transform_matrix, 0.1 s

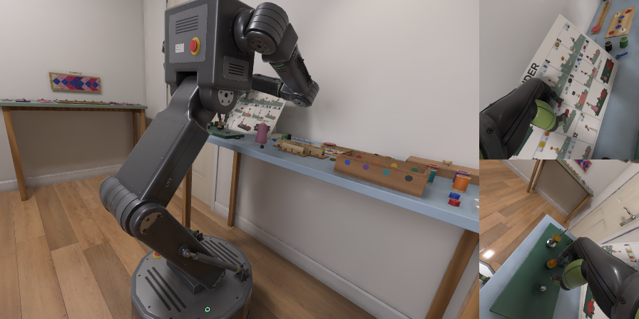R 280 191 881, 0 3 -100, 1 100 3, 13, tips 15 27 125, 15 67 126, 6 43 74, -10 40 66, -21 39 59. L 485 263 994, 1 0 -100, -77 64 0, 13, tips 15 -27 124, 15 -67 125, 6 -44 74, -10 -41 66, -21 -40 60. Base. Camera -481 -637 1005, 71 64 -28, 69 -72 9
right matrix: -1.000 0.006 -0.004 0.280 0.006 0.999 0.034 0.191 0.004 0.034 -0.999 0.881; gripper: 0.013; thumb: 0.015 0.027 0.125; index: 0.015 0.067 0.126; middle: 0.006 0.043 0.074; ring: -0.010 0.040 0.066; little: -0.021 0.039 0.059
left matrix: -0.640 -0.768 0.006 0.485 -0.768 0.640 0.000 0.263 -0.004 -0.004 -1.000 0.994; gripper: 0.013; thumb: 0.015 -0.027 0.124; index: 0.015 -0.067 0.125; middle: 0.006 -0.044 0.074; ring: -0.010 -0.041 0.066; little: -0.021 -0.040 0.060
base: 0.000 0.000 0.000

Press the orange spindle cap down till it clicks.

right matrix: -1.000 0.006 -0.002 0.280 0.005 1.000 0.026 0.191 0.002 0.026 -1.000 0.879; gripper: 0.014; thumb: 0.016 0.027 0.125; index: 0.015 0.067 0.125; middle: 0.007 0.043 0.074; ring: -0.010 0.041 0.066
left matrix: -0.640 -0.768 0.007 0.484 -0.768 0.640 0.001 0.263 -0.005 -0.004 -1.000 0.995; gripper: 0.012; little: -0.021 -0.039 0.059
